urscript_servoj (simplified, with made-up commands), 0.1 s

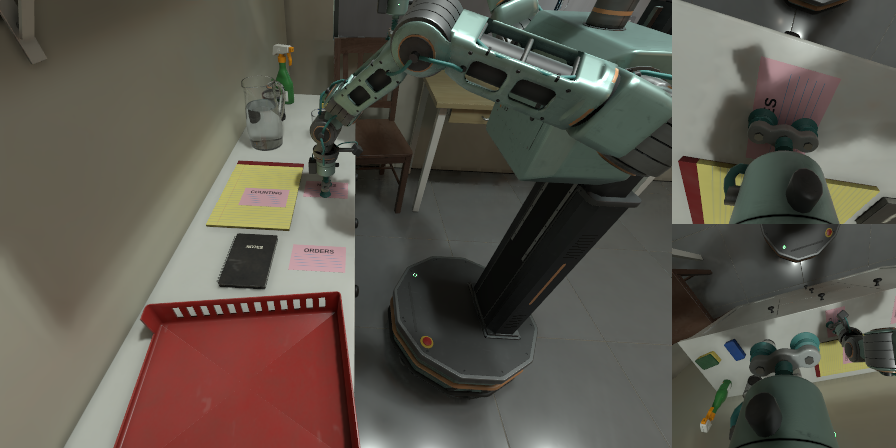R joints 154 34 57 119 72 -48 -12, 408 -214 345, 0 0 -100, 0 100 0, 40. L joints 109 -19 28 72 26 -34 12, 564 -31 0, 0 1 -100, 0 100 1, 0. Torso joints 647. Camera 515 681 545, 2 -72 -69, -100 -5 3
right: servoj([2.6868, 0.5852, 0.9935, 2.0829, 1.2505, -0.8299, -0.2105])
right: rq_move(0)
left: servoj([1.9018, -0.3354, 0.4928, 1.2615, 0.4538, -0.6017, 0.2089])
left: rq_move(255)
set_torso([0.647])

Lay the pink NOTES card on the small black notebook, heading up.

left: servoj([1.9124, -0.3349, 0.4963, 1.2673, 0.4556, -0.6075, 0.2100])
